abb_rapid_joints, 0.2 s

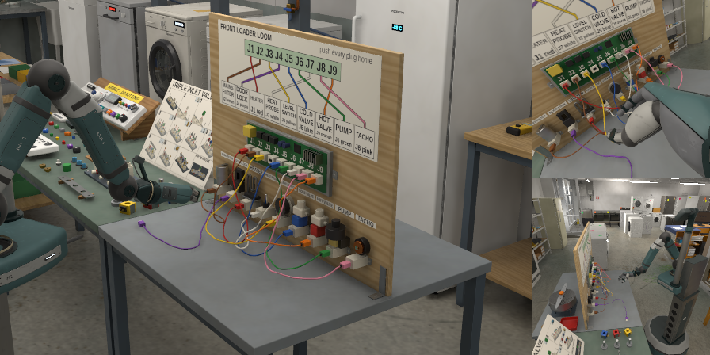R joints -67 28 129 -45 76, 257 553 190, -27 86 -43, 96 27 -5, 18, tips 15 24 124, 15 70 126, 6 44 75. Torso joints 668. Base. Camera 1517 -1211 995, -47 82 -33, 87 49 -1
MoveAbsJ [-66.8,28.1,128.6,-44.6,76.1], vmax, fine, tool0;
g_MoveTo 18.1;
Set_thumb [15.1,23.8,124.3];
Set_index [15.4,69.8,125.6];
Set_middle [6.2,44.1,74.7];
Set_torso [668.4];
Set_base [0.0,0.0,0.0];

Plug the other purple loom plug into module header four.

MoveAbsJ [-66.9,28.1,128.6,-44.6,76.2], vmax, fine, tool0;
Set_thumb [15.3,23.8,124.3];
Set_index [15.3,70.0,125.6];
Set_middle [6.1,44.0,74.6];
Set_base [42.1,2.2,6.3];
